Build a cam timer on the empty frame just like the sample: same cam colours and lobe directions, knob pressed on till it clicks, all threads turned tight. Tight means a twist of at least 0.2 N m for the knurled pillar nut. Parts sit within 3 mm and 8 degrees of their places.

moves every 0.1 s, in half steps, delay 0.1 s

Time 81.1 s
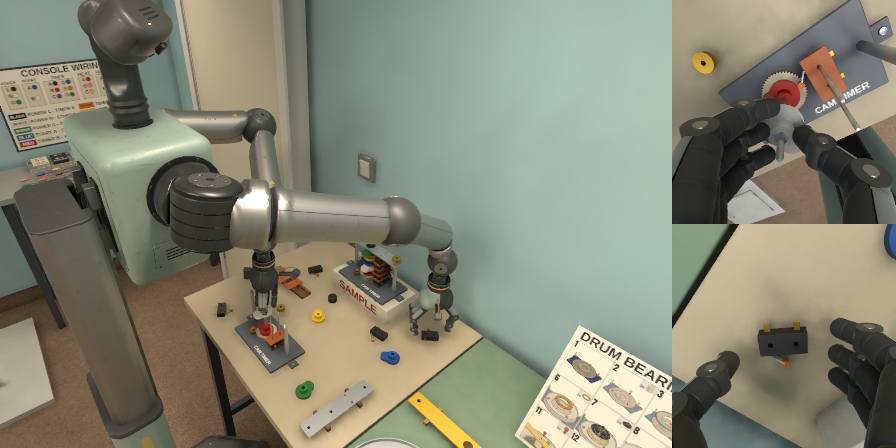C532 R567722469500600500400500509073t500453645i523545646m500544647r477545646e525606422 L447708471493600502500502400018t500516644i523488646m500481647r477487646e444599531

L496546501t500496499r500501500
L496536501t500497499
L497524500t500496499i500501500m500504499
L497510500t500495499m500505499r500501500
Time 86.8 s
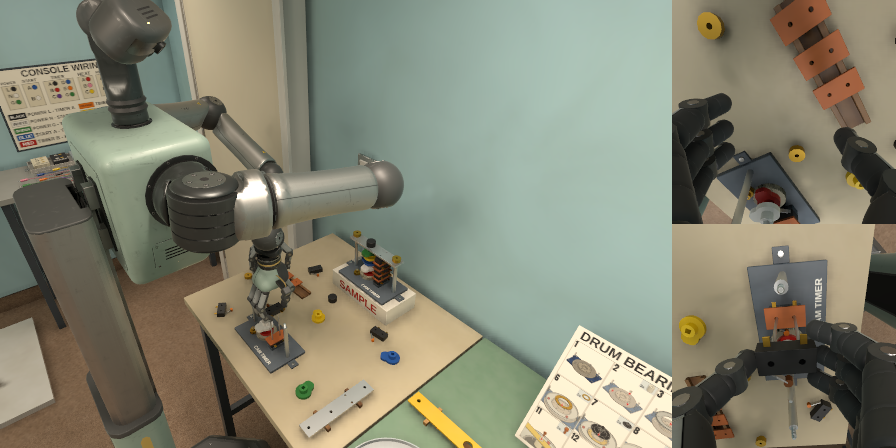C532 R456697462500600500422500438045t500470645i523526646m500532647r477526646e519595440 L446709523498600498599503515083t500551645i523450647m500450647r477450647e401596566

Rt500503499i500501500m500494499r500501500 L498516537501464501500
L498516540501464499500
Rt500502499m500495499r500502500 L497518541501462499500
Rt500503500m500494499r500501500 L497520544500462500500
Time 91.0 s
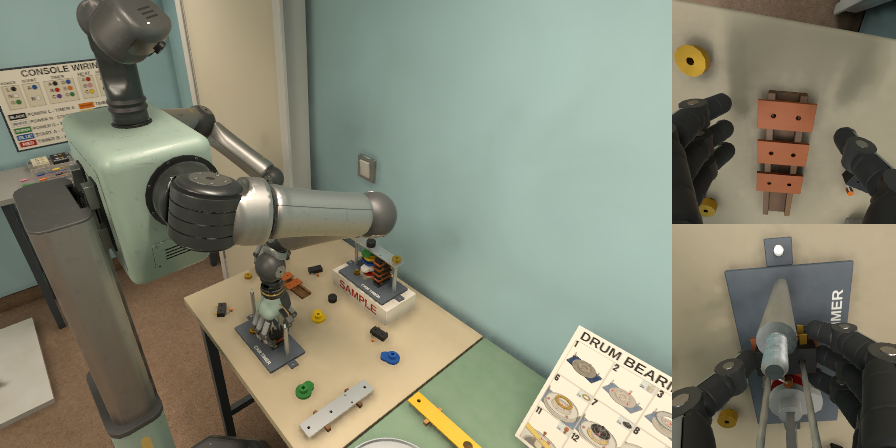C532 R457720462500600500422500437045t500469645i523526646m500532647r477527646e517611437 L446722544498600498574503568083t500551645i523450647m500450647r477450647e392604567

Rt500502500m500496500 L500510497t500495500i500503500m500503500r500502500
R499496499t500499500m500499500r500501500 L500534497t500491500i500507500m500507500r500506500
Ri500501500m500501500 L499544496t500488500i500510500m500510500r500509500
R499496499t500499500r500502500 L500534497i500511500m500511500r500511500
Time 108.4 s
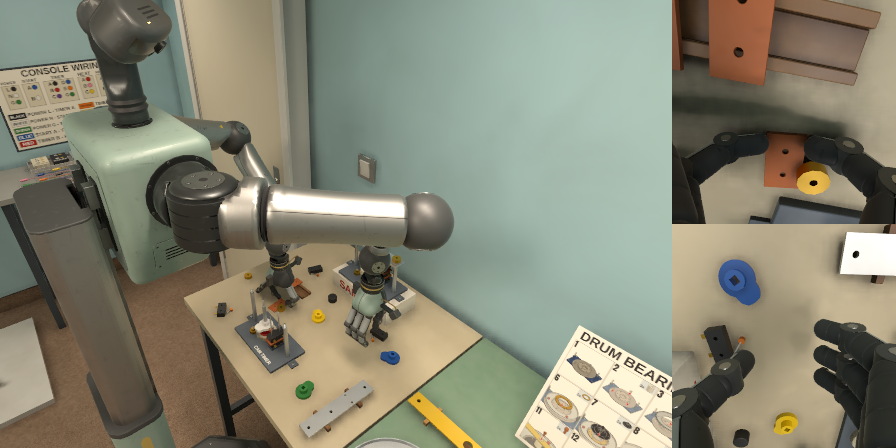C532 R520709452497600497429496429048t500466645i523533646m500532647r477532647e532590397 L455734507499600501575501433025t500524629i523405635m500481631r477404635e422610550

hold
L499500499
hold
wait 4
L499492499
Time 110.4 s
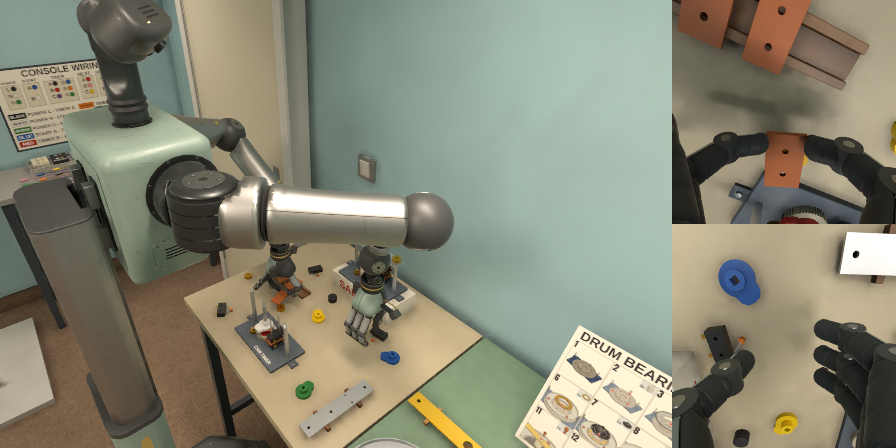C532 R520709452497600497429496429048t500466645i523533646m500532647r477532647e532590397 L456725508500600500591500459025t500524629i523408638m500481631r477408638e417610554

L503496503500464500500
L503496503501464499500
L501498501501464499500
L503498500500464500500
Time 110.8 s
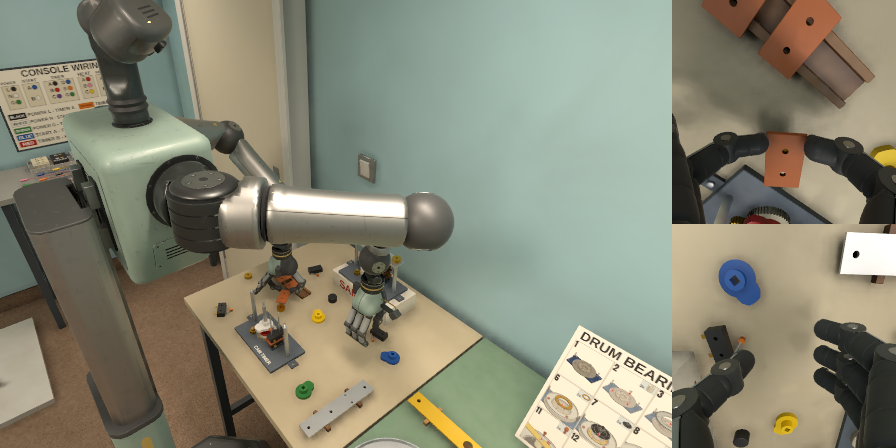C532 R520709452497600497429496429048t500466645i523533646m500532647r477532647e532590397 L457725508500600501599500486025t500524629i523408638m500481631r477408638e415612554

L503498503500466500500
L503498503499466499500
L501498501499464499500
L501498501500464500500
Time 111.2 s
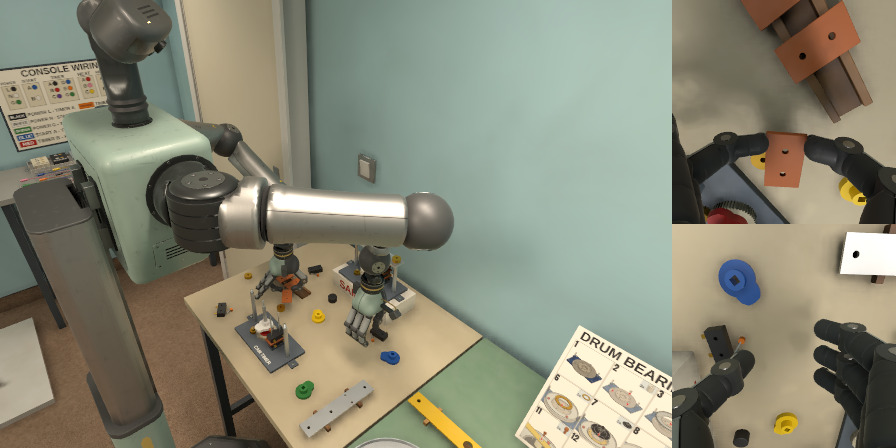C532 R520709452497600497429496429048t500466645i523533646m500532647r477532647e532590397 L458725509500600500599500513025t500524629i523408638m500481631r477408638e413615554

L503498500500464500500
L503498500500464500500
L501500501500464500500
L501500501500464500500e500504497
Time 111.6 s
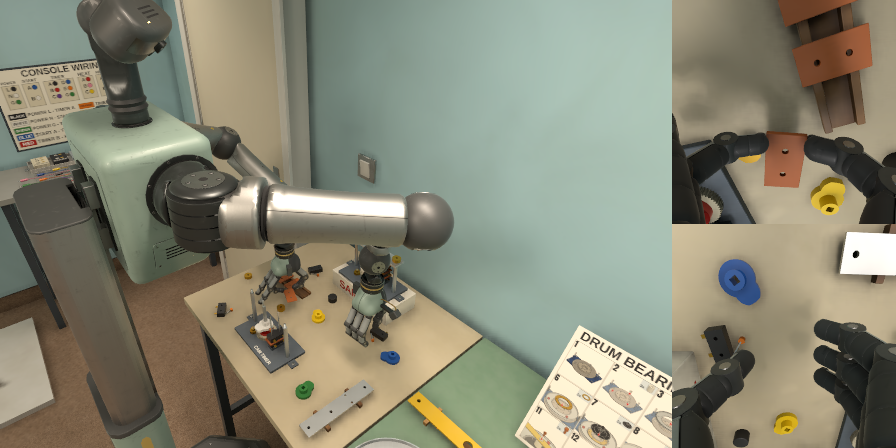C532 R520709452497600497429496429048t500466645i523533646m500532647r477532647e532590397 L459725509499600500592501540025t500524629i523408638m500481631r477408638e412617554

L503498503501466499500
L503498503501464499500
L501498501500464500500
L501498501500464500500e504500499
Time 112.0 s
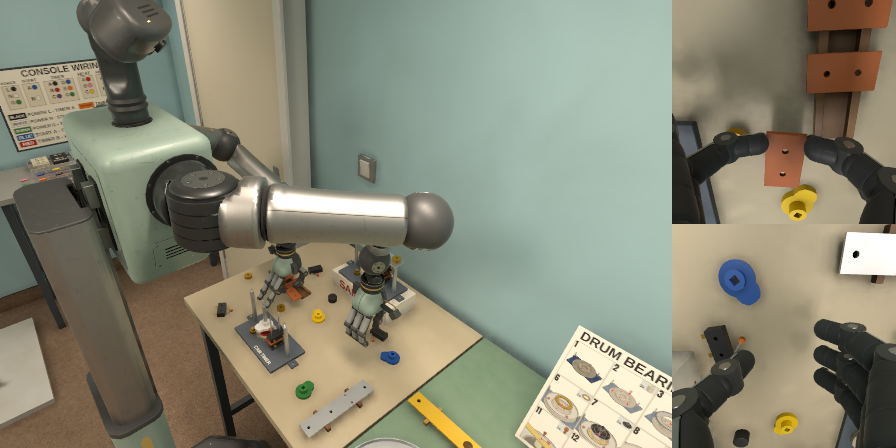C532 R520709452497600497429495429048t500466645i523533646m500532647r477532647e532590397 L460725510500600500577500564025t500524629i523408638m500481631r477408638e412618553

L501498501500464500500
L503498500500466500500
L501498501500466500500
L501500501499464499500
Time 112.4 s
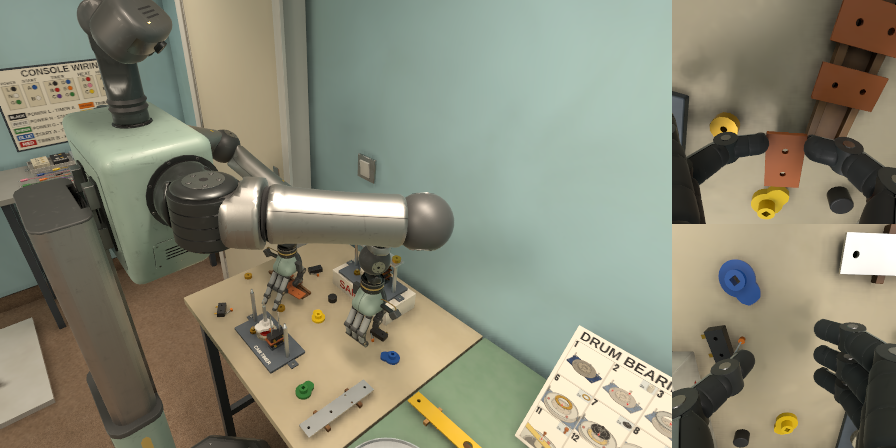C532 R520709452497600497429496429048t500466645i523533646m500532647r477532647e532590397 L461725510499600500557500582025t500524629i523408638m500481631r477408638e412619553

L501498501499464499500
L501498501500464500500
L501498501500464500500
L503500500500464500500
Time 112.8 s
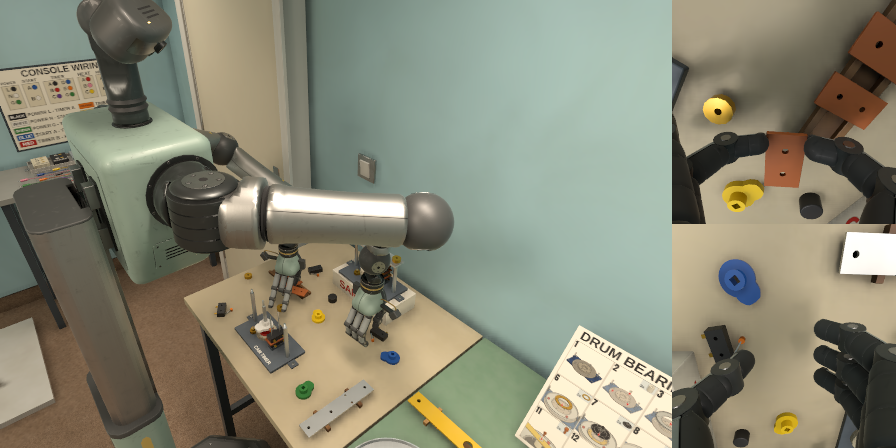C532 R520709452497600497429496429048t500466645i523533646m500532647r477532647e533590397 L462725510499600500533501595025t500524629i523408638m500481631r477408638e411621553

L503500503501464499500
L503498500501464499500
L501498501500464500500e503502497
L504498502500464500500
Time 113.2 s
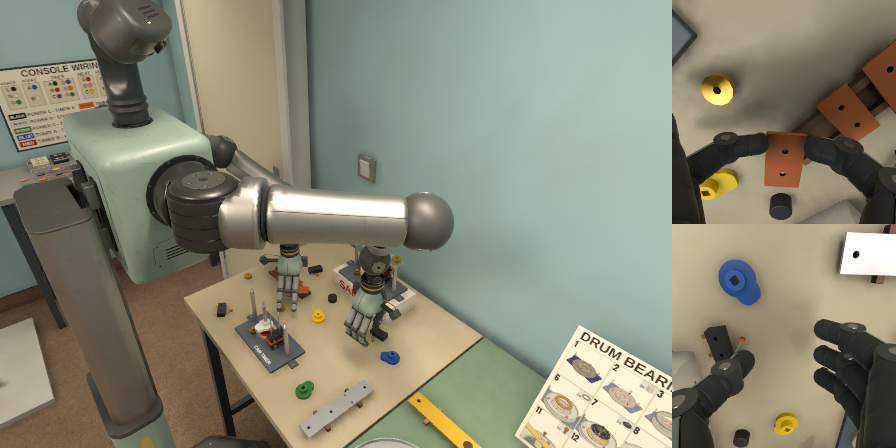C532 R520709452497600497429496429048t500466645i523533646m500532647r477532647e533590397 L463725511500600500505500600025t500524629i523408638m500481631r477408638e410623552

L503498503500466500500
L501500501500464500500
L503500503500464500500
L504500502499464499500
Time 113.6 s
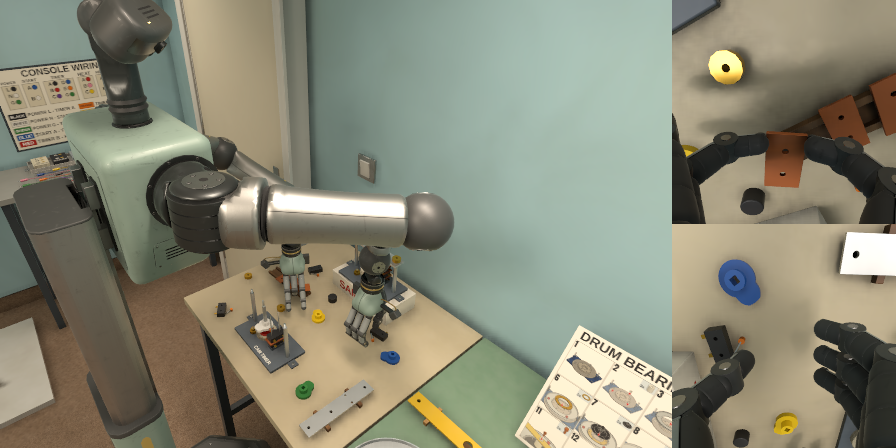C532 R520709452497600497429495429048t500466645i523533646m500532647r477532647e533590397 L464725511499600500478500597025t500524629i523408638m500481631r477408638e410624551

L501500501500464500500
L501498501501464499500
L504498502501466499500
L503500503500466500500
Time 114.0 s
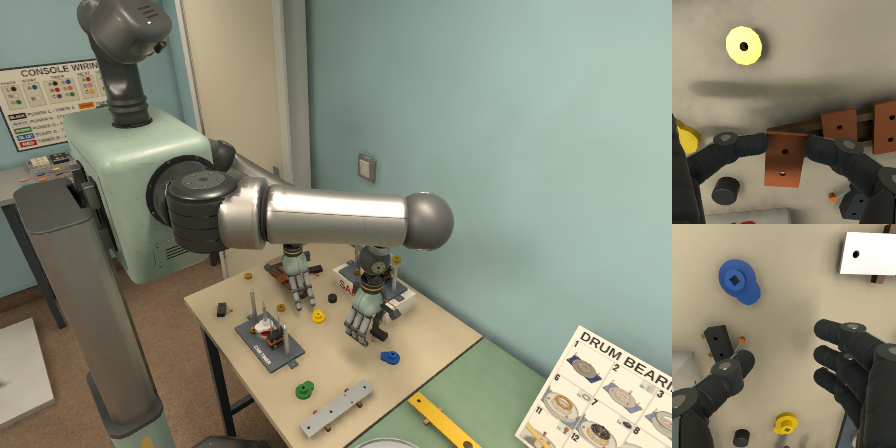C532 R520709452497600497429496429048t500466645i523533646m500532647r477532647e533590397 L466725512500600500452500588025t500524629i523408638m500481631r477408638e409626550

L504502502500466500500
L503512503500472500500
L501518501500480500500
L497512500500490500500
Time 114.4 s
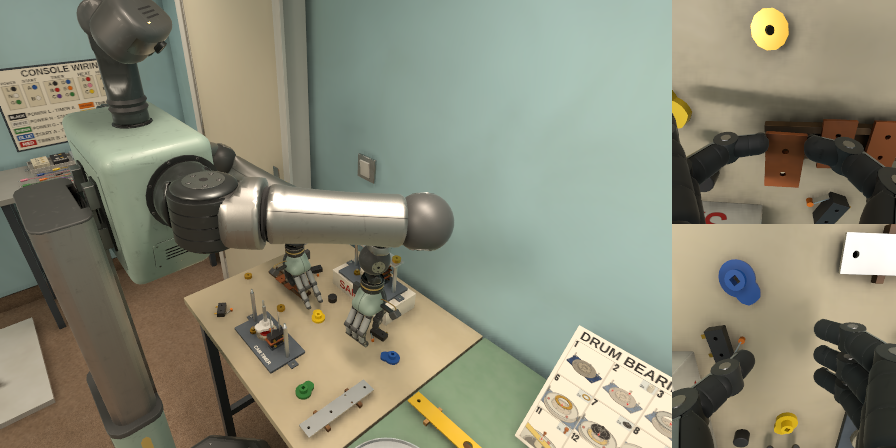C532 R520709452497600497429496429048t500466645i523533646m500532647r477532647e533590397 L467727512499600500433500574025t500524629i523408638m500481631r477408638e409629549

L499502499
hold
hold
L497500500
L497504500500500497500
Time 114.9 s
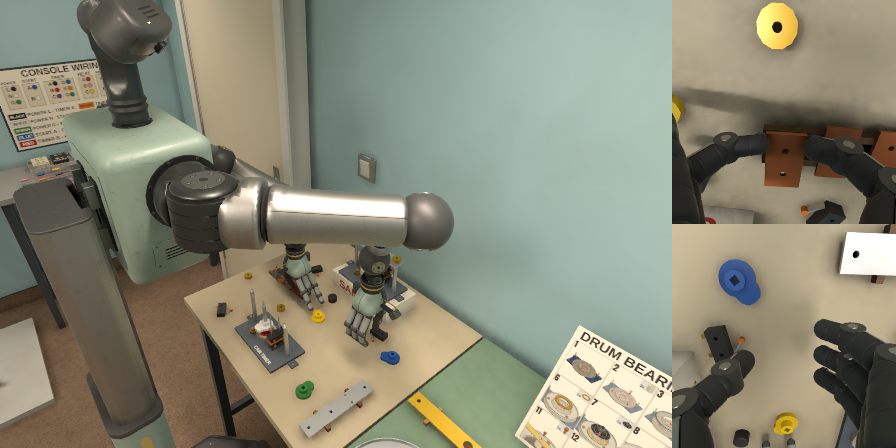C532 R520709452497600497429496429048t500466645i523533646m500532647r477532647e533590397 L467728512499600500431500573025t500524629i523408638m500481631r477408638e409629549

L496508501499500496500
L496508501
L496508501
L497508500
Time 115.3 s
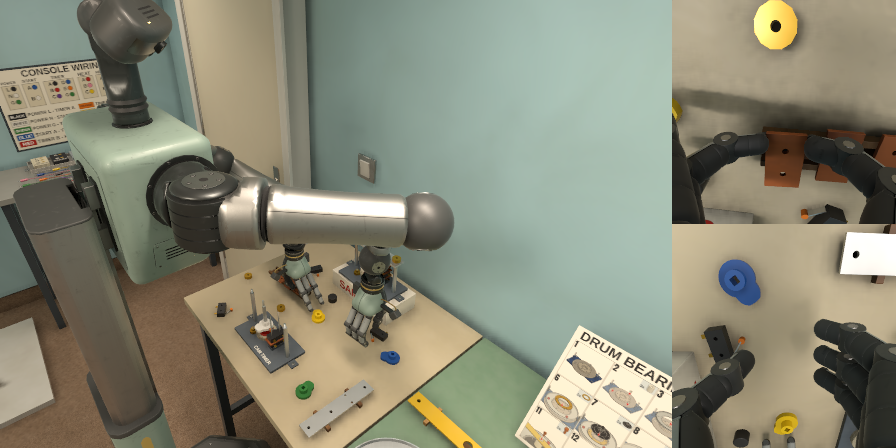C532 R520709452497600497429496429048t500466645i523533646m500532647r477532647e532590397 L467730512501600499431501573025t500524629i523408638m500481631r477408638e407630549

L499506499
L499504499
L497504500
L497504500
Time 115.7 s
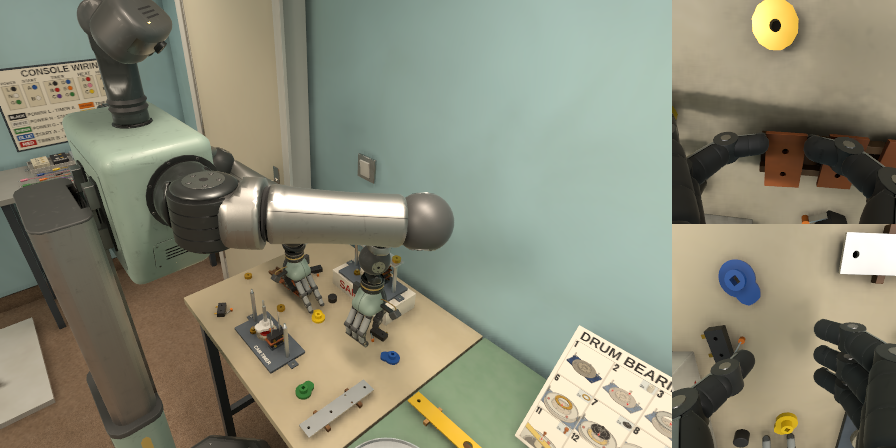C532 R520709452497600497429495429048t500466645i523533646m500532647r477532647e533590397 L467732512501600499431501573025t500524629i523408638m500481631r477408638e407631548

L497504500
L497504500
L497498500
hold
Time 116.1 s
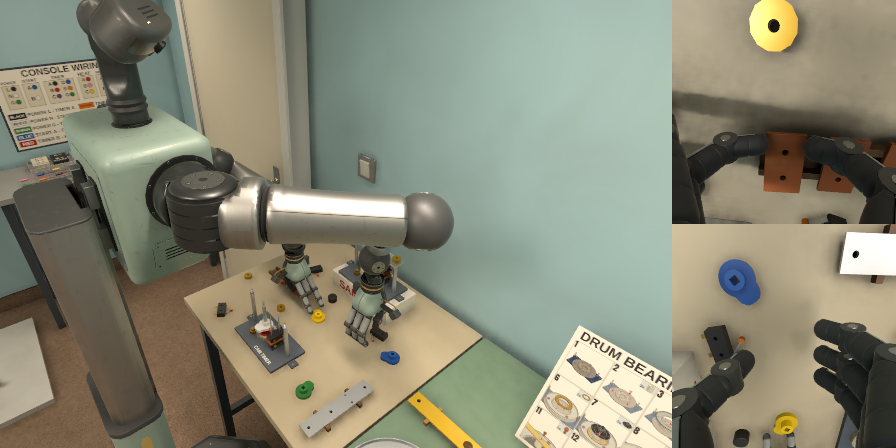C532 R520709452497600497429496429048t500466645i523533646m500532647r477532647e532590397 L467732512501600499431501573025t500524629i523408638m500481630r477408638e407631548

hold
hold
hold
hold
Lt500497499m500505498
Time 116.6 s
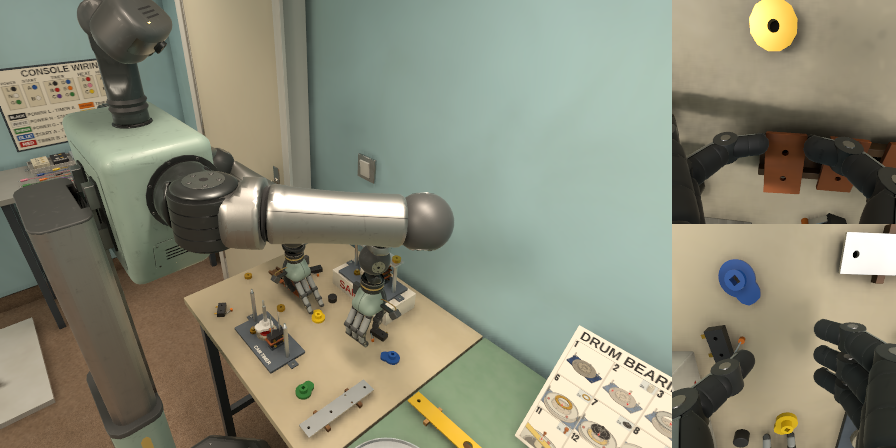C532 R520709452497600497429496429048t500466645i523533646m500532647r477532647e532590397 L467732512501600499431501573025t500524629i523408638m500481630r477408638e407631548

Lt500499500m500502500
Lt500501500m500499500
hold
Lt500502500m500498500
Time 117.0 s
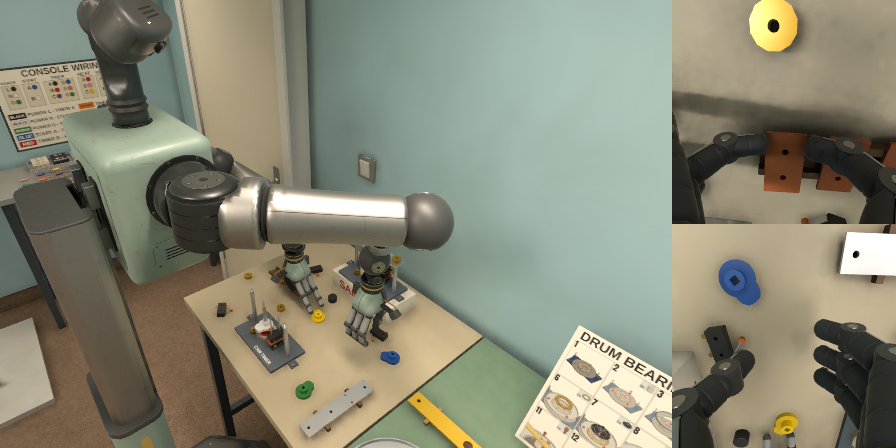C532 R520709452497600497429496429048t500466645i523533646m500532647r477532647e533590397 L467732512501600499431501573026t500524629i523408638m500481631r477408638e407631548

Lm500498500
Lt500504500i500495496m500494500r500495496
Li500494495r500494495
hold
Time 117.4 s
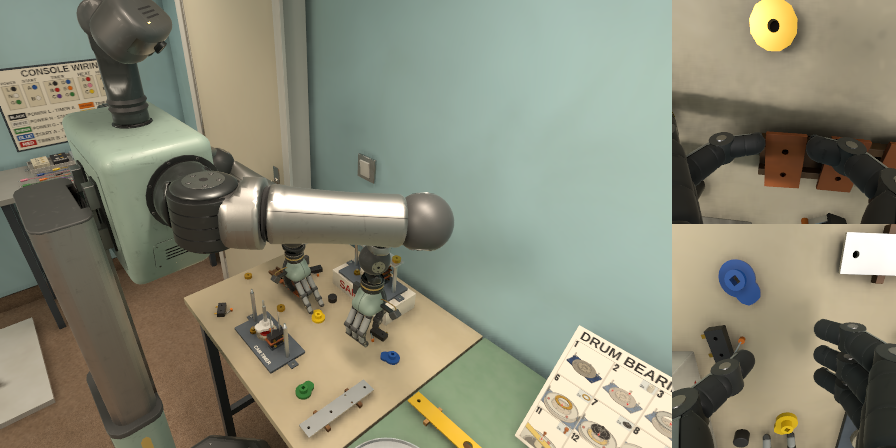C532 R520709452497600497429496429048t500466645i523533646m500532647r477532647e533590397 L467732512501600499431501573034t500527629i523407637m500476631r477406637e407631548

hold
hold
hold
hold
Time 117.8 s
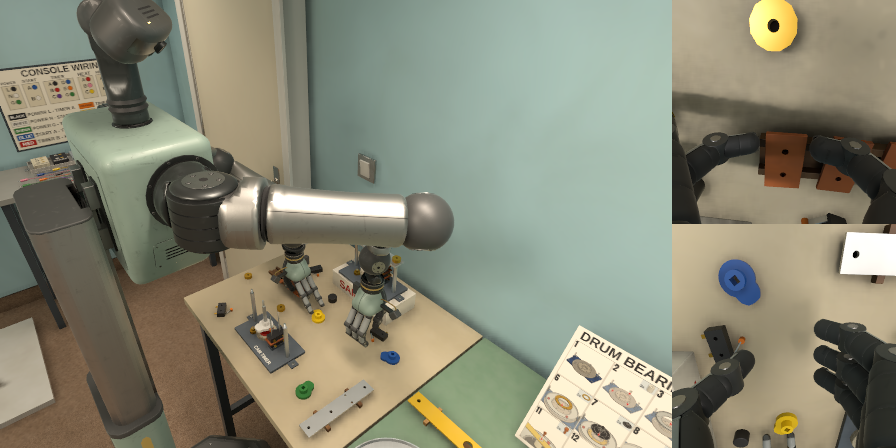C532 R520709452497600497429496429048t500466645i523533646m500532647r477532647e533590397 L467732512501600499431501573037t500529629i523406637m500474631r477406636e407631548

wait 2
L499496499
L499494499
L497484500t500499500i500493495
L497474500i500492494r500492494
L497462500i500493494
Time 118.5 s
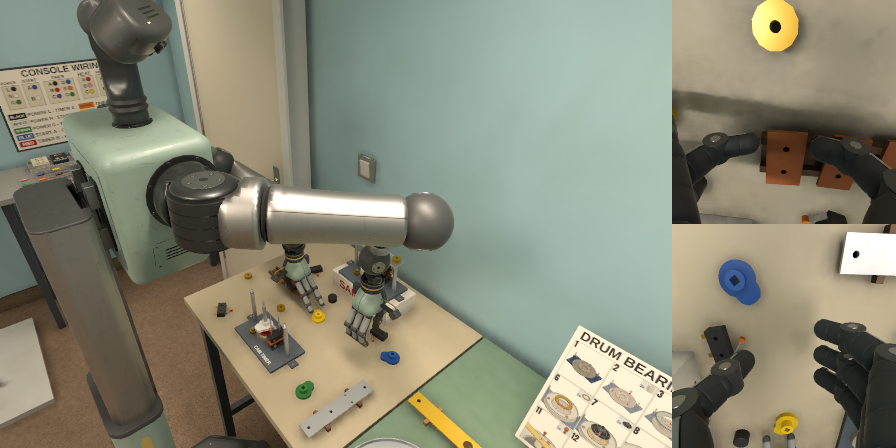C532 R520709452497600497429495429048t500466645i523533646m500532647r477532647e532590397 L467730512501600499431501573037t500529629i523404635m500474631r477406636e407630549

L497456500i500496496r500493494e509474513
L497470500i500497497e509478510
Li500496496r500496496
Li500497498
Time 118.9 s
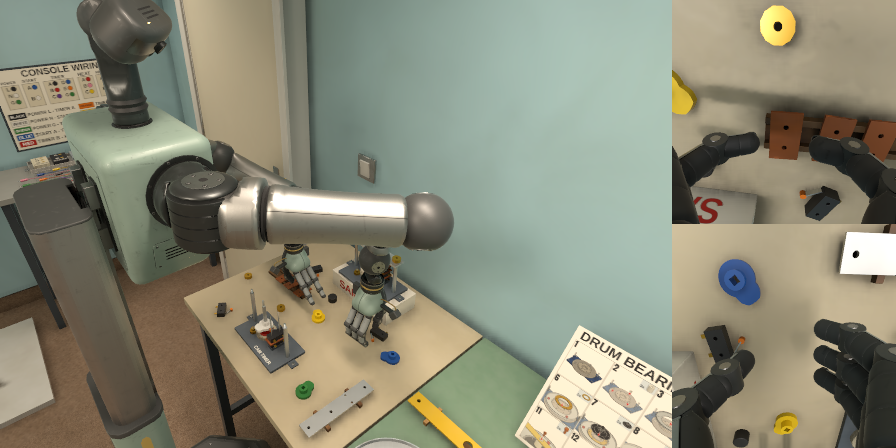C532 R520709452497600497429496429048t500466645i523533646m500532647r477532647e532590397 L467723512501600499431501573036t500528629i523401632m500474631r477401632e408626551

hold
Li500497497r500497498
Lt500505506i500501501m500494506r500501501
Lt500517514i500511508m500479514r500510507
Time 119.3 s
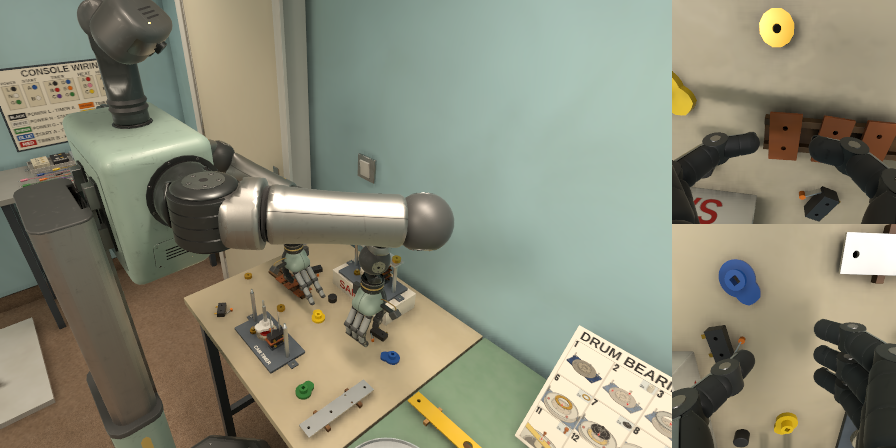C532 R520709452497600497429496429048t500466645i523533646m500532647r477532647e532590397 L467723512501600499431501573036t500528629i523399630m500474631r477400631e408626551

Lt500535517i500521514m500463516r500520513
Lt500540511i500524514m500460510r500519512
Lt500529504i500518509m500473502r500517508
Lt500518498
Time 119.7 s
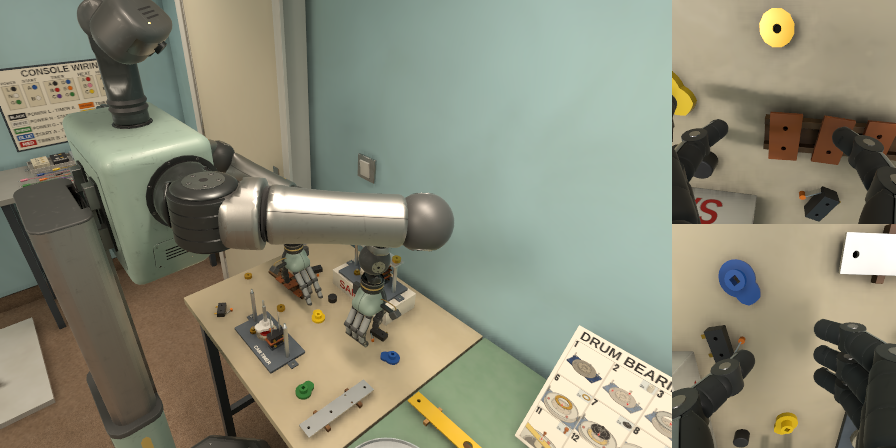C532 R520709452497600497429496429048t500466645i523533646m500532647r477532647e532590397 L467723512501600499431501573113t500563647i523419644m500433648r477418643e408626551

Lt500508498m500496499r500506502
hold
L500498500500504500500t500500499i500503500m500502500r500503500
L501494501500532500500t500495500i500506500m500506500r500506500
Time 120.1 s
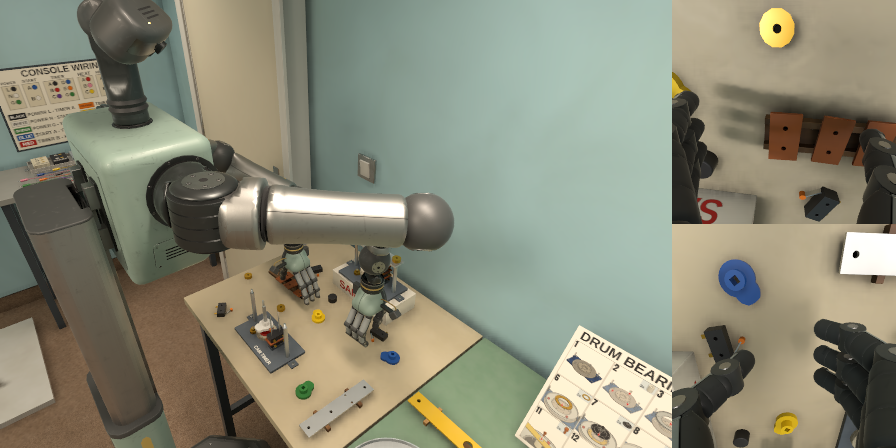C532 R520709452497600497429496429048t500466645i523533646m500532647r477532647e532590397 L467723512501600499431501573126t500575645i523426646m500426647r477426646e408626551

L504490504500562500500t500491500i500508500m500509500r500509500
L504490507500572500500t500489500i500509500m500510500r500510500
L504492507499574501500t500490500i500510500m500510500r500510500
L503494506499574501500t500492500i500511500m500511500r500510500
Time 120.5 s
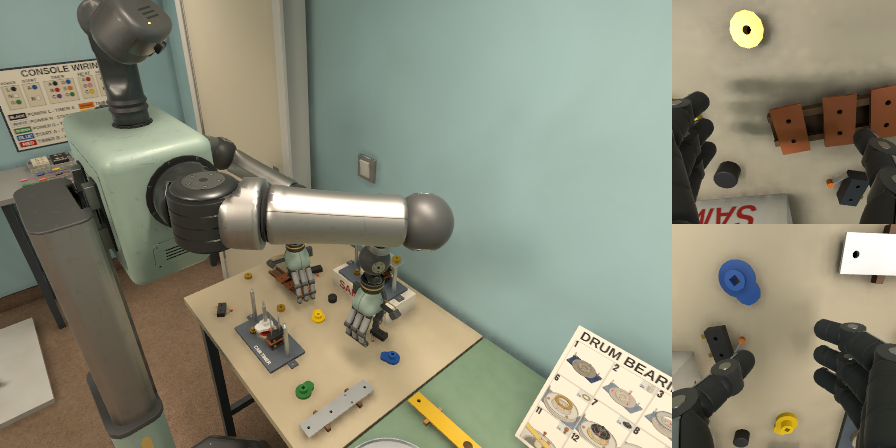C532 R520709452497600497429496429048t500466645i523533646m500532647r477532647e532590397 L468722514501600499469501595110t500565645i523436647m500437647r477437647e411622552

L505494506499576499500t500494500i500511500m500511500r500511500e517472504
L503494506500576500500t500494499i500505500m500504500r500505500
L504494507500576500500t500494499i500505500m500504500r500505500
L504494507499576501500t500497500i500501500m500500499r500501500
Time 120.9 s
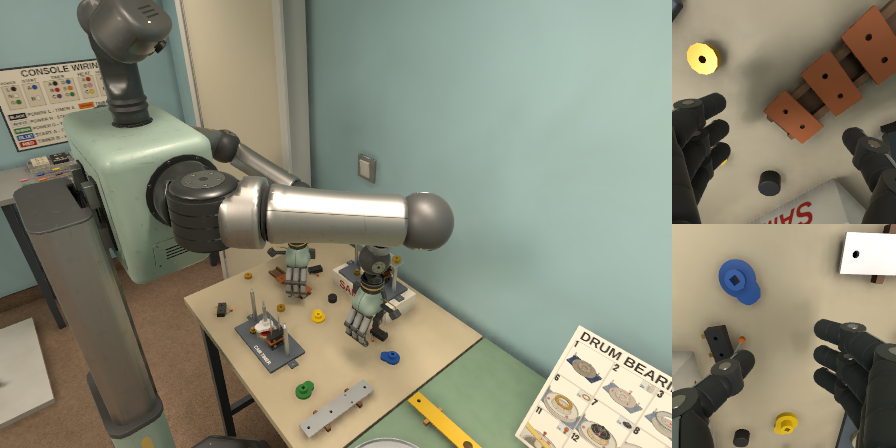C532 R520709452497600497429495429048t500466645i523533646m500532647r477532647e532590397 L469721515499600498527502596092t500557645i523447647m500447647r477447647e414616553

L505494506499572501500t500501500i500504500m500503500r500504500
L504504504500558500500i500501500m500501500r500501500
L503512506500538500500t500498500i500502500m500502500r500501500
L500508503500520500500m500501500r500501500
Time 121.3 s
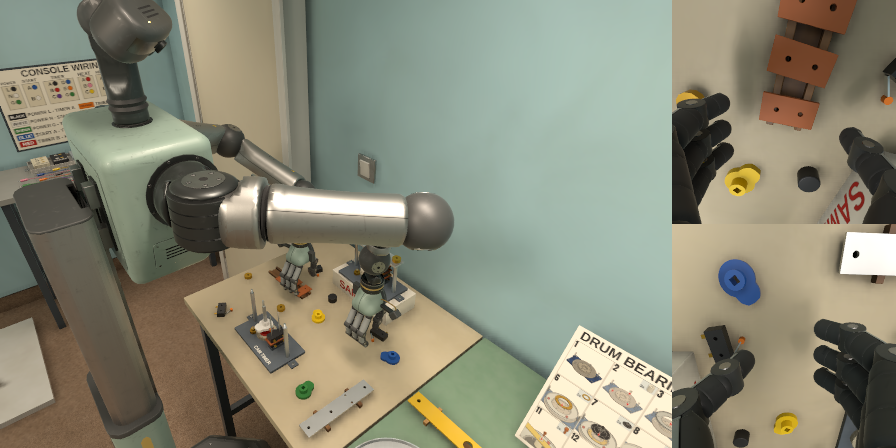C532 R520709452497600497429495429048t500466645i523533646m500532647r477532647e532590397 L470721516498600498568503573090t500557645i523449647m500449647r477450647e417614552

Lt500494500i500503500m500503500r500503500
L497500500t500496500i500501500m500501500r500501500
Lt500496500i500501500m500502500r500501500
L497502500t500499500i500502500r500502500
